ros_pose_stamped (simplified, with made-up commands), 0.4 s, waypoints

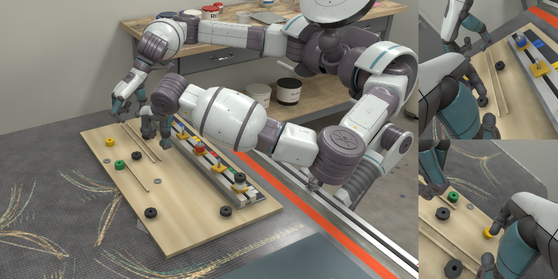R 826 -219 86, 2 0 -100, 99 16 2, 22, tips 24 29 133, 25 88 135, 9 55 93. L 816 -35 91, 0 -4 -100, -11 99 -4, 21, tips 24 -29 133, 25 -88 135, 9 -54 93. Base. Camera 1296 1041 806, -45 -73 -52, -85 52 1
right_pose: {position: {x: 0.8258, y: -0.2191, z: 0.0857}, orientation: {x: 0.647, y: 0.762, z: 0.008, w: 0.009}}
right_gripper: {position: 0.0219}
right_thumb: {thumb_x: 0.0238, thumb_y: 0.0289, thumb_z: 0.1329}
right_index: {index_x: 0.0253, index_y: 0.0878, index_z: 0.1352}
right_middle: {middle_x: 0.0089, middle_y: 0.0547, middle_z: 0.0927}
left_pose: {position: {x: 0.8158, y: -0.0346, z: 0.0909}, orientation: {x: 0.054, y: -0.998, z: 0.020, w: 0.002}}
left_gripper: {position: 0.0215}
left_thumb: {thumb_x: 0.0242, thumb_y: -0.0289, thumb_z: 0.1331}
left_index: {index_x: 0.0250, index_y: -0.0876, index_z: 0.1354}
left_middle: {middle_x: 0.0087, middle_y: -0.0540, middle_z: 0.0925}
base: {forward: 0.0000, left: 0.0000, turn_left: 0.000}

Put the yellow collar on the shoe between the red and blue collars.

right_pose: {position: {x: 0.8994, y: -0.2251, z: 0.0480}, orientation: {x: 0.614, y: 0.789, z: 0.014, w: 0.011}}
right_gripper: {position: 0.0216}
right_index: {index_x: 0.0250, index_y: 0.0875, index_z: 0.1345}
right_middle: {middle_x: 0.0089, middle_y: 0.0547, middle_z: 0.0928}
left_pose: {position: {x: 0.9046, y: -0.0691, z: 0.0674}, orientation: {x: 0.009, y: -1.000, z: 0.020, w: -0.002}}
left_gripper: {position: 0.0217}
left_thumb: {thumb_x: 0.0242, thumb_y: -0.0287, thumb_z: 0.1331}
left_index: {index_x: 0.0246, index_y: -0.0877, index_z: 0.1354}
left_middle: {middle_x: 0.0088, middle_y: -0.0538, middle_z: 0.0920}
base: {forward: -0.0001, left: 0.0000, turn_left: 0.000}
